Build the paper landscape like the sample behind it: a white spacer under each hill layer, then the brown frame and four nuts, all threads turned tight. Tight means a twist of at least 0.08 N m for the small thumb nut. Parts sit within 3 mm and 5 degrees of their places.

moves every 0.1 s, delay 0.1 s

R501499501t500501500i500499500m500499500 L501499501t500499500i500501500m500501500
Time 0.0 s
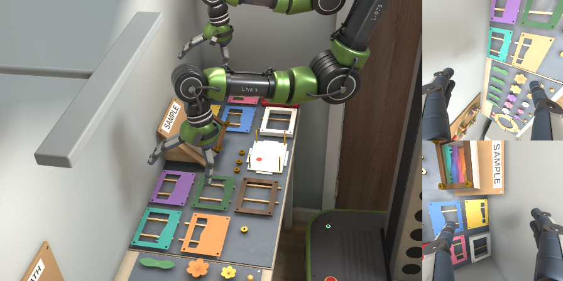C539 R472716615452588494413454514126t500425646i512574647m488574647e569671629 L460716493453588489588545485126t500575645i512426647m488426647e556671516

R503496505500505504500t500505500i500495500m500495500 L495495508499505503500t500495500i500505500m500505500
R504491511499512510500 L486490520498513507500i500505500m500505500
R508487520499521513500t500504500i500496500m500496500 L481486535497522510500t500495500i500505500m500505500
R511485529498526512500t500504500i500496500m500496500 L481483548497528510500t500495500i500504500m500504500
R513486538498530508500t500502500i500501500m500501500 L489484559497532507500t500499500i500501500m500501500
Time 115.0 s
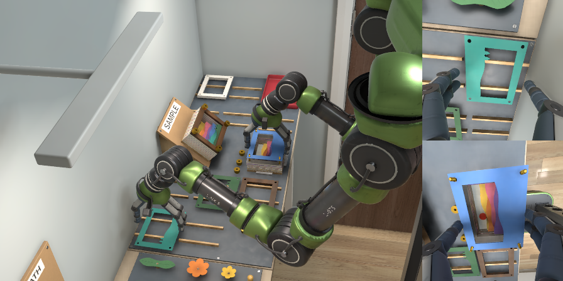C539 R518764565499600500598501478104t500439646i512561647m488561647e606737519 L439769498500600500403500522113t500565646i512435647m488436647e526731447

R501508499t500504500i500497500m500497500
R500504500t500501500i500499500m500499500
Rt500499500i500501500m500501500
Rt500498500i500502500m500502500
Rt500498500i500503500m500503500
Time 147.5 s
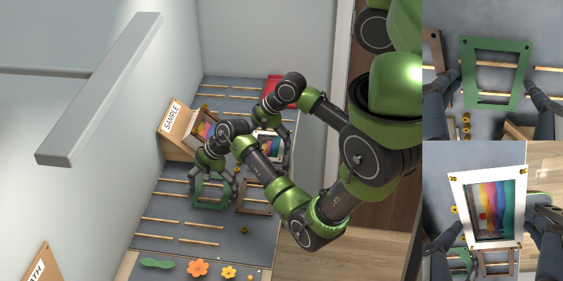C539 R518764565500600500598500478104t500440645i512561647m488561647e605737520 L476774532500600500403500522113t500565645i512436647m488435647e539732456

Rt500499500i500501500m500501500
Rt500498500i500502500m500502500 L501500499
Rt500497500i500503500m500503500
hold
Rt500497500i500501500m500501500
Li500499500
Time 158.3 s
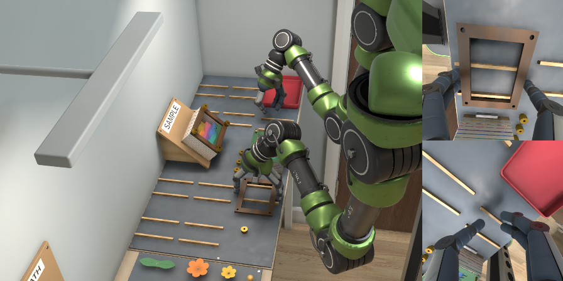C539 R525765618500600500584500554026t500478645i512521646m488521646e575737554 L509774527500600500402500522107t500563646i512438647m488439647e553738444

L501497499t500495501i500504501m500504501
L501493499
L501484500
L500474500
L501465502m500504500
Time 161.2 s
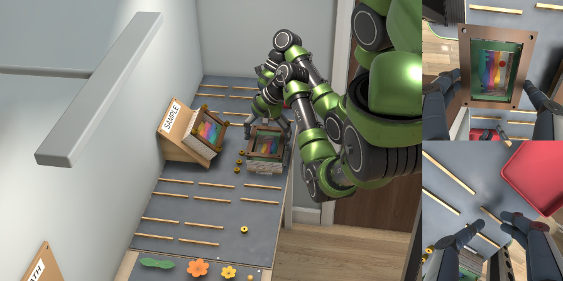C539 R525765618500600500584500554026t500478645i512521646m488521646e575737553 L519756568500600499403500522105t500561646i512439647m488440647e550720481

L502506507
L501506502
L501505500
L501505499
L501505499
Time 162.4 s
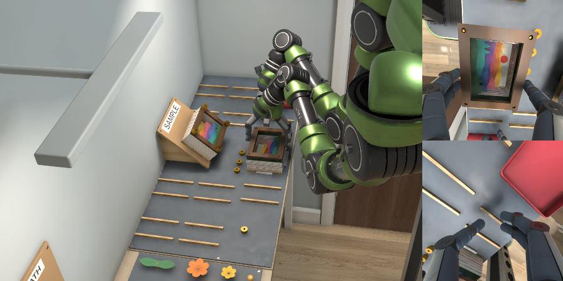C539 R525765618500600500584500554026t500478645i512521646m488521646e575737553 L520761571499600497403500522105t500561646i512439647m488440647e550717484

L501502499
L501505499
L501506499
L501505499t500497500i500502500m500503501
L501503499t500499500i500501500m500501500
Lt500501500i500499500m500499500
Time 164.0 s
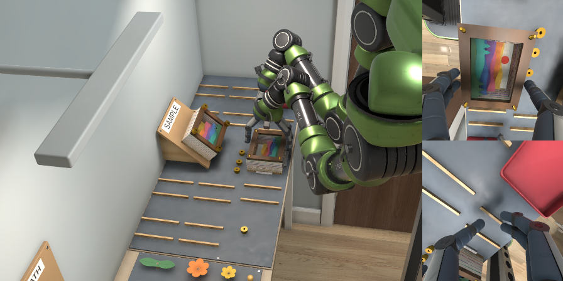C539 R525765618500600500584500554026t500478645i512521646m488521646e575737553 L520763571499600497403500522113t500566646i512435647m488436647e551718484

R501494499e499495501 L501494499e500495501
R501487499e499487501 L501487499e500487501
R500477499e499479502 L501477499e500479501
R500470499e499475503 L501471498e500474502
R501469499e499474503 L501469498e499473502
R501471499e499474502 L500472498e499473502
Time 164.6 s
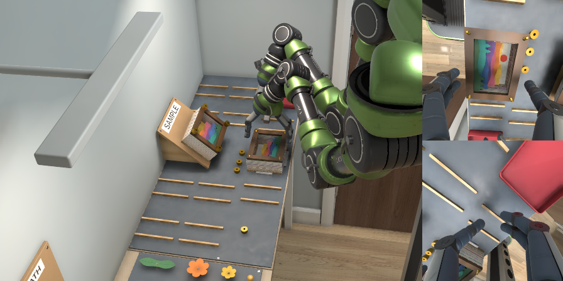C539 R525759618500600500584500554026t500478645i512521646m488521646e575731554 L520757571499600497403500522113t500566646i512435647m488436647e551712484

R501473499e499474502 L500473499e499473502
R500474499e499474501 L500474499e500473501
R501478499e500474500 L501478499e500474501
R501486499e501480499 L501486499e500480500
hold
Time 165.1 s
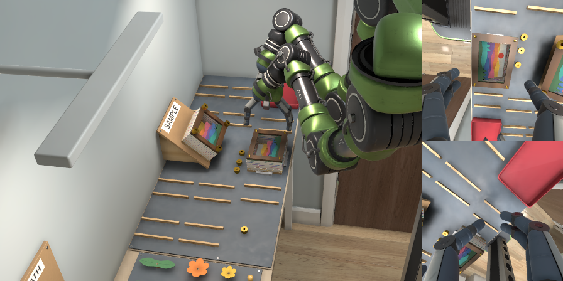C539 R525747618500600500584500554026t500478645i512521646m488521646e575719554 L520745571499600497403500522113t500566646i512435647m488436647e551700484

hold
hold
hold
L499499494m500501500
L496500488t500491500i500509500m500510500
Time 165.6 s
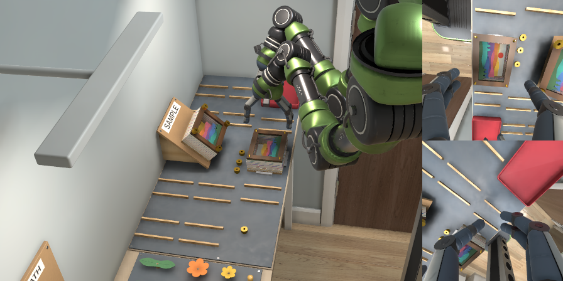C539 R525746618500600500584500554026t500478645i512521646m488521646e575717553 L520743571499600497403500522113t500566646i512435647m488436647e551698484

L491503478t500489500i500511500m500512500
R500498498 L485504469500501500500t500490500i500510500m500511500
R498499493 L480506459500506500500t500490500i500510500m500511500
R495500487 L477507453501513500500t500490500i500510500m500512500
R490503477 L475508449501518500500t500490500i500510500m500512500
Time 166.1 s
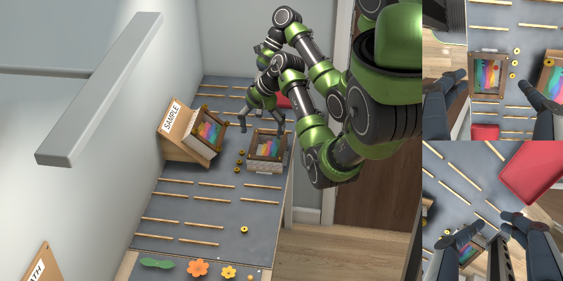C539 R524746617500600500584500554026t500478645i512521646m488521646e575717553 L513745560499600497404500527086t500553646i512448647m488450647e549704475

R485504469500499500500 L475508448501520500500t500490500i500511500m500512500
R482505465500492500500 L475507449501520500500t500490500i500511500m500512500
R482505465500485500500 L476507451501519499500t500489500i500511500m500512500
R483505466500480501500 L478507455501517499500t500488500i500512500m500512500
R483505466499478501500 L481507461501515500500t500488500i500512500m500512500
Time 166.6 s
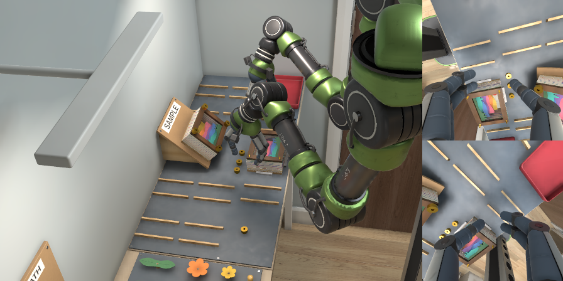C539 R517748604500600500577500564026t500478645i512521646m488521646e576718547 L501749538500600499416500554054t500537646i512464647m488468647e548714454

R483506465499480500500 L485505468501513500500t500487500i500513500m500505500
R483505465500483500500 L488504474501510500500t500494499i500506499m500506499
R483505465500486500500 L492502481500507500500t500494499i500506499m500504499
R483505465500488500500 L495501487500505500500t500496499m500504499
R483505465499488500500 Lt500497500i500503500m500502500
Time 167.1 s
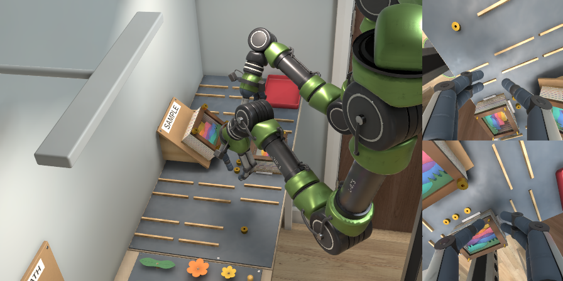C539 R508751589500600500557500582026t500478645i512521646m488521646e575719543 L494751526500600500426500567030t500524645i512477646m488478646e549718442

R483505466499487501500 L499500497t500498499
R484505469499487501500 Lt500501500i500499500m500499500
R487504472500489500500 Lt500501500i500501500m500500501
R490503479500492500500
R494501485500495500500 Li500501500
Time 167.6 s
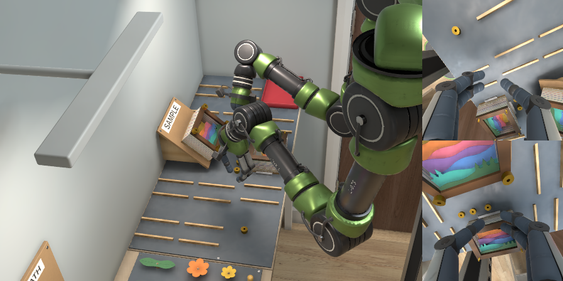C539 R500753576500600500540500591026t500478645i512521646m488521646e573719541 L493752525500600500427500569027t500522645i512479646m488479647e549718441

R497500492
hold
hold
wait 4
R501502499500498500500
R501506499500496501500
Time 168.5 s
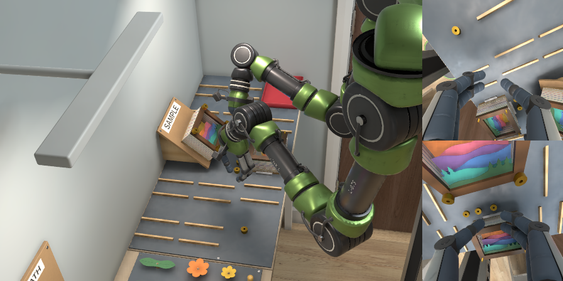C539 R498754574500600499538500593026t500478645i512521646m488521646e573719541 L493751525500600500427500568026t500523645i512479646m488479647e549718441

R501509499500496501500
R501512499500495500500
R501520499500492500500
R500527499500488500500
R500531499500487500500
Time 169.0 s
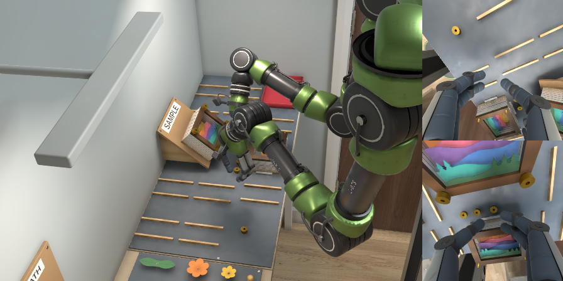C539 R499759574500600499531501595026t500478645i512521646m488521646e573719541 L493751525500600500427500568026t500523645i512479646m488479647e549718441

R500530499501489500500
R501525499
R501520499
R501514499
R501509499
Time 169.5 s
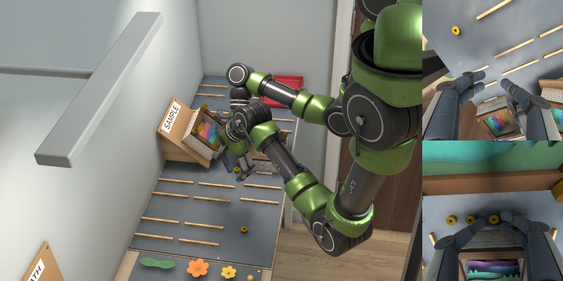C539 R498771574500600500517500598026t500478645i512521646m488521646e572718541 L493751525500600500427500568026t500523645i512479646m488479647e549718441

hold
hold
hold
Rt500504500i500495500m500495500
hold
hold
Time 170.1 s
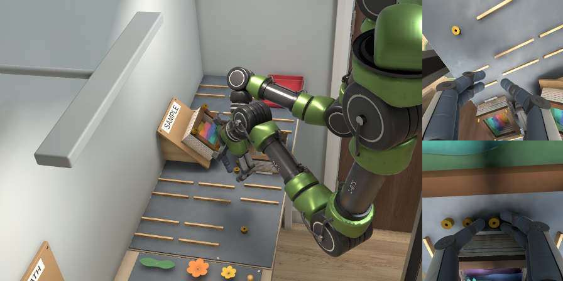C539 R498774574500600500517500598025t500478645i512521646m488520646e572718541 L493751525500600500427500568026t500523645i512479646m488479647e549718441

Rt500504500i500495500m500495500
Rt500504500i500495500m500495500
Ri500495500m500495500
Rt500504500i500495500m500495500
Rt500499500i500495500m500495500
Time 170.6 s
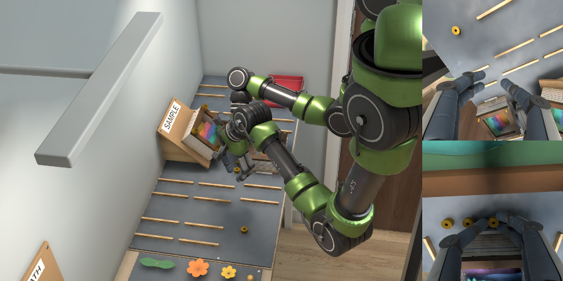C539 R498774574500600500518500598012t500484645i512513647m488513647e572718541 L493751525500600500427500568026t500523645i512479646m488479647e549718441

Rt500499500i500499500m500499500
Rt500503499i500498499m500498499
Rt500507497i500498498m500497498
Rt500507498
R501496499i500497498
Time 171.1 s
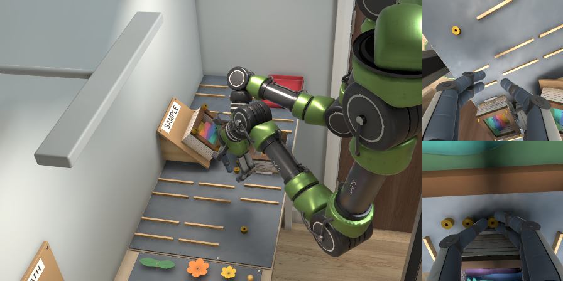C539 R498774574500600500518500598010t500484645i512511647m488511647e572718541 L493751525500600500427500568026t500523645i512479646m488479647e549718441

R501491499i500496499m500496499
R501482500500501500500t500504499
R500473500500504500500m500495498
R500469500500506500500
R500472500500508500500
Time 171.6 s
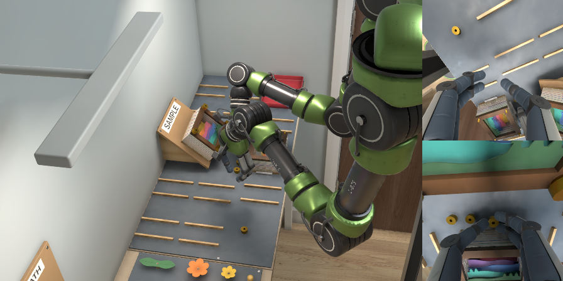C539 R499769574500600500519500598009t500485645i512512647m488511647e572718541 L493751525500600500427500568026t500523645i512479646m488479647e549718441

R501479500500508500500
R501484499500508500500
R501487499500511500500
R501488499500515500500
R501489500500520500500
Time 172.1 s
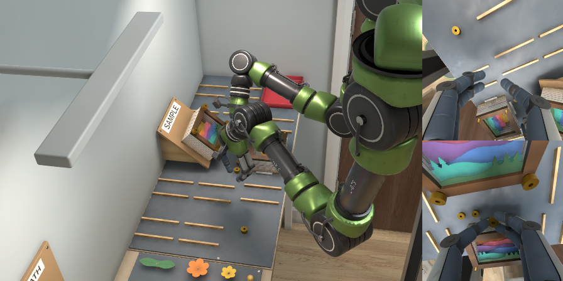C539 R498759574500600500532500595009t500485645i512511647m488511646e573719541 L493751525500600500427500568026t500523645i512479646m488479647e549718441

R501489499500522500500
R502488500500522500500
R502489501500522501500
R504491503500522501500
R506493505500522500500
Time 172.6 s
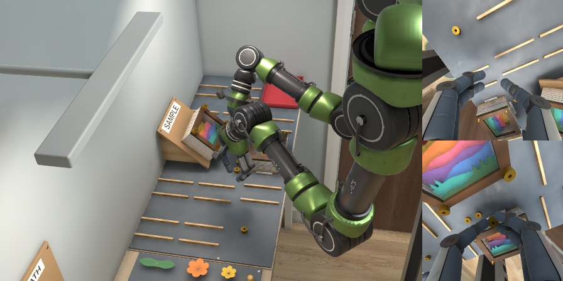C539 R499755574500600500560500580009t500485645i512511647m488511646e577719538 L493751525500600500427500568026t500523645i512479646m488479647e549718441

R507495506500522500500
R508497506500522500500
R508498507501522500500
R508499507501522500500
R508500507501522500500
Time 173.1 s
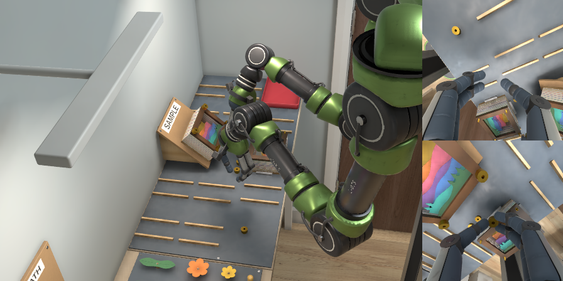C539 R502753577500600499584501555009t500485645i512511647m488511646e581720535 L493751525500600500427500568026t500523645i512479646m488479647e549718441

R508500507500522500500
R508499507500522500500
R507499507501523500500
R508499507501523500500
R508499507501522500500
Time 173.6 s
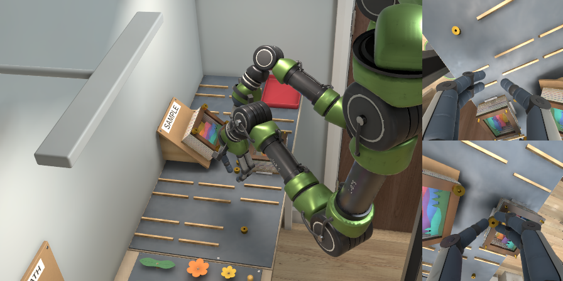C539 R505753581500600500597500523009t500485645i512511647m488511646e586720531 L493751525500600500427500568026t500523645i512479646m488479647e549718441

R508499507500522501500
R508499507500522500500
R508501507501520500500
R508503507501517500500
R507506505501512500500
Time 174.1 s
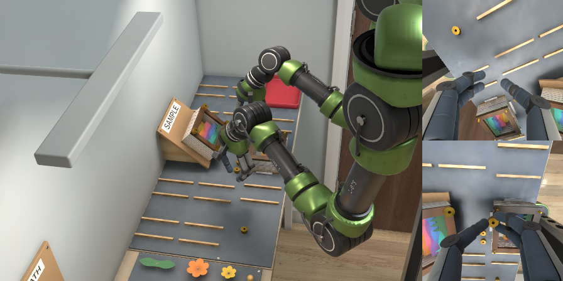C539 R508753584500600500599500488009t500485645i512511647m488511646e589720528 L493751525500600500427500568026t500523645i512479646m488479647e549718441

R505507503
R503507502
Rt500505498m500497499
hold
hold
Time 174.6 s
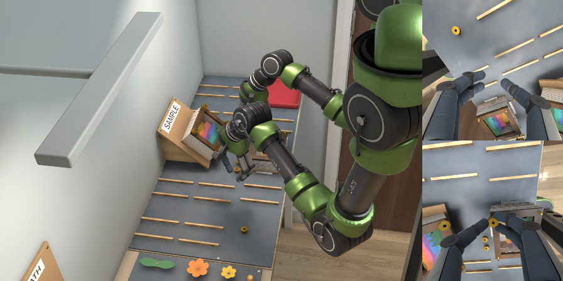C539 R510756586500600501598500478009t500485645i512511647m488511646e591720527 L493751525500600500427500568026t500523645i512479646m488479647e549718441

hold
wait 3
R501500498
R502501498
R502502498499500500500
R502502498
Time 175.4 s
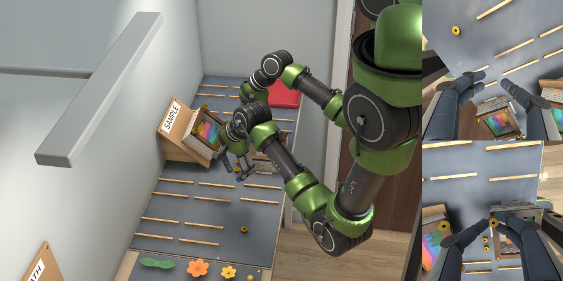C539 R510756586500600501598500478009t500486645i512512647m488511647e591720526 L493751525500600500427500568026t500523645i512479646m488479647e549718441

R501503499
R501504499
R501505499
R501504499
hold
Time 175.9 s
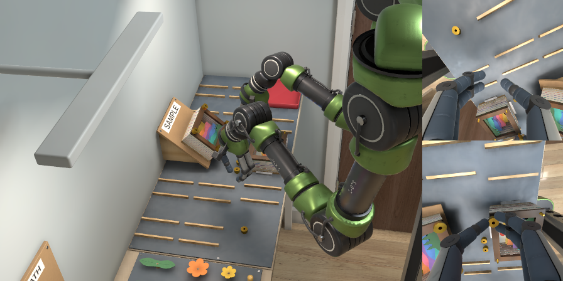C539 R511758586500600500598500478009t500486645i512512647m488511647e592720526 L493751525500600500427500568026t500523645i512479646m488479647e549718441

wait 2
Rt500503499i500497499
Rt500501500i500499500m500499500
Rt500499500i500501500m500501500
Rt500498500i500502500m500502500
Rt500497500i500504500m500504500
Rt500497500i500504500m500504500
hold
Rt500499500i500503500m500504500
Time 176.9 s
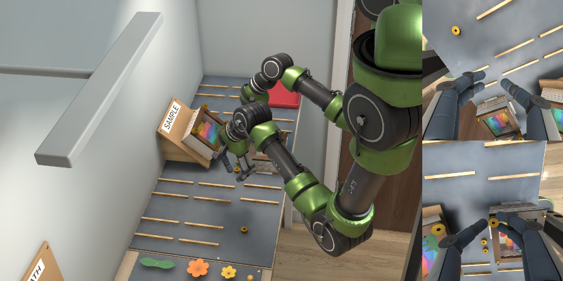C539 R511759586500600500598500478015t500482645i512515647m488514647e592720526 L493751525500600500427500568026t500523645i512479646m488479647e549718441

hold
Rm500502500
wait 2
Rt500496501i500503500m500503500
R501494499
R501489500t500497500
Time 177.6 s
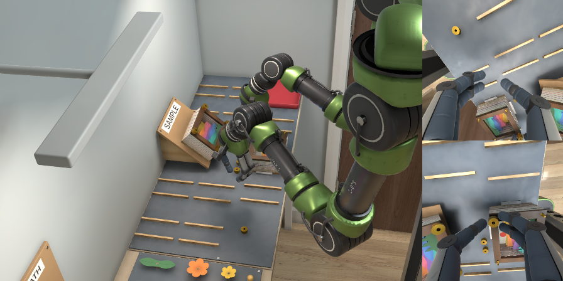C539 R511759586500600500598500478020t500481645i512518647m488518647e592720526 L493751525500600500427500568026t500523645i512479646m488479647e549718441

R502485502501497500500
R503485504500492500500
R504487507500487501500
R504491509500482501500 L501499500
R505494511500479500500 L501500505
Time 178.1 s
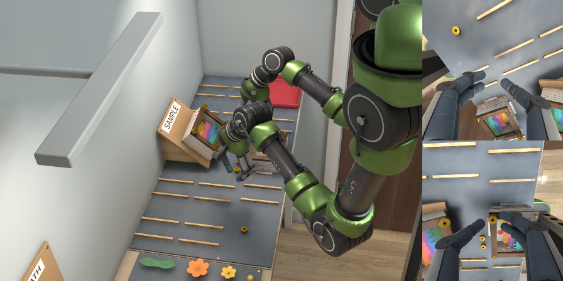C539 R511754587500600500599500486026t500478645i512521647m488521647e590720527 L493751525500600500427500568026t500523645i512479646m488479647e549718441

R506497511500478500500 L500501513
R506498512500478500500 L500502527500502500500
R507499512500479500500 L499503540500504500500
R506499512500479500500 L499502548500505501500
R507500512500479500500 L498503549501506501500
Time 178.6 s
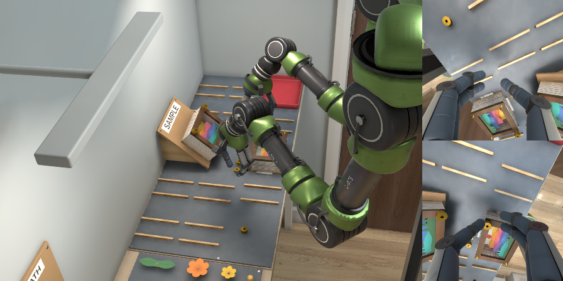C539 R514752593499600500598501519026t500478645i512521647m488521647e585720532 L494752534500600500429500570026t500523645i512479646m488479647e547716448

R507499512500478500500 L499502543501505500500
R507499512500478500500 L499502534501504500500
R506498511500478500500 L500501523
R506499511500479500500 L500500514
R505499510500482500500 L501500507
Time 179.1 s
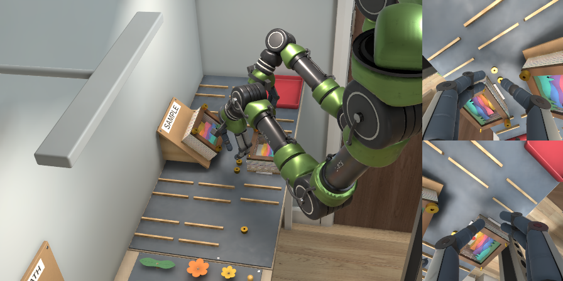C539 R517753598499600500586501551026t500478645i512521647m488521647e580720539 L493754552500600500434500575026t500523645i512479646m488479647e542710461

R505499508500485499500 L501499502
R503499504500491500500
R502499501
R501499499500499500500
hold
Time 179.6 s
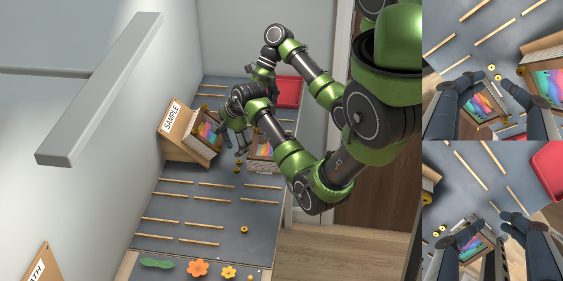C539 R518753602499600500574501567026t500478645i512521647m488521647e578719543 L494754554500600501434500575026t500523645i512479646m488479647e542710463

hold
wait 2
L501503499500505500500
L501508499500509500500
L501514499500511500500
L501519499500509500500
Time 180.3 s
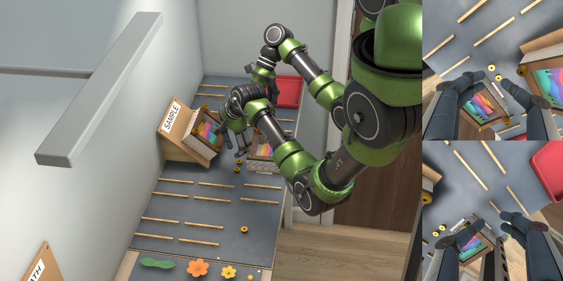C539 R518753602499600500574501567026t500478645i512521647m488521647e578719544 L494755554500600500437500578026t500523645i512479646m488479647e542710462

L501525499
L501529499
L501529499
L501526499
L501521499
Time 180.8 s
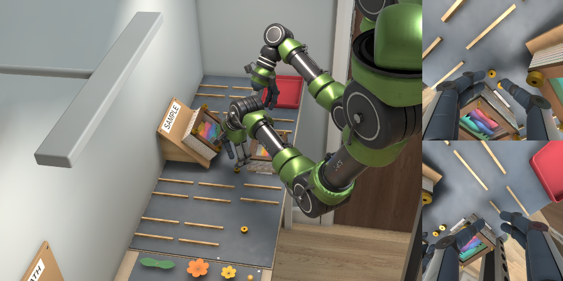C539 R518753602499600500574501567026t500478645i512521647m488521647e578719544 L494766554500600500444500583026t500523645i512479646m488479647e541710462

L500516498
L499515497
L499508500
hold
hold
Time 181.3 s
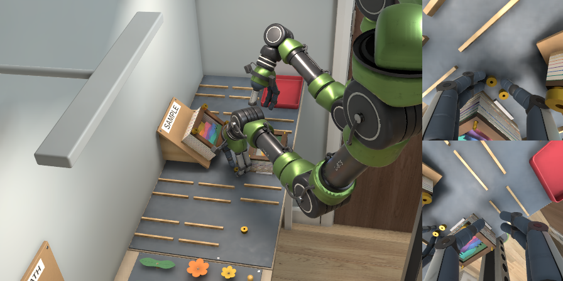C539 R518753602500600500574501567026t500478645i512521647m488521647e578719544 L494774554500600500444500583026t500523645i512479646m488479647e541710462

hold
L501499498t500496500i500505500m500506499
hold
Lt500496500
Lt500496500i500505500m500505500
